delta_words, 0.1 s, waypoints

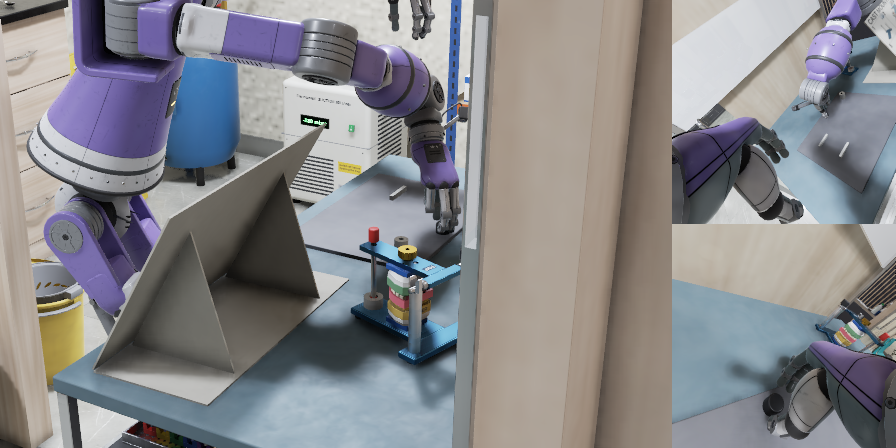R 186 764 1771, 0 100 0, 21 0 -98, 39, tips 15 20 124, 24 74 126, 6 74 126, -10 40 66. L 139 506 2126, 0 100 0, -58 0 81, 58, tips 14 -10 124, 23 -83 126, 6 -83 125, -10 -40 66. Base. Camera 798, 0 40 92, 100 0 0

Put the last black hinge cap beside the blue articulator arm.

R right 2 down 11 tipaway 0 open 1t500500500i500501500m500501500r500500499 L right 0 cw 1 open 1t500500500i500499500m500500501r500499499 B500500500
